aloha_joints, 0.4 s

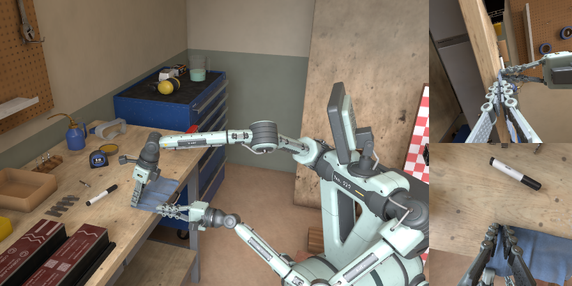R joints 123 -15 130 60 43 64 14, 731 -355 176, 25 -24 -94, -69 -73 0, 10. L joints 48 -6 -54 85 1 -33 -57, 664 -286 158, 71 -70 -3, 2 -2 100, 2. Torso joints 246. Camera 979 731 926, -40 -80 -44, -89 45 0
[0.830, -0.108, -0.939, 1.485, 0.015, -0.583, -1.001, 0.02, 2.142, -0.268, 2.270, 1.048, 0.745, 1.119, 0.248, 0.09, 0.246]

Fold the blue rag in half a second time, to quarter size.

[0.838, -0.106, -0.945, 1.485, 0.014, -0.588, -1.007, 0.00, 2.138, -0.263, 2.270, 1.043, 0.743, 1.125, 0.247, 0.05, 0.246]
